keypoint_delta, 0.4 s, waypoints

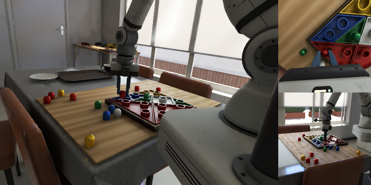R -48 238 708, -1 100 1, 99 1 13, 26. Camera 321, 3 32 95, 100 -9 0

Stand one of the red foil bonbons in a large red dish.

R515506497506499499497499499
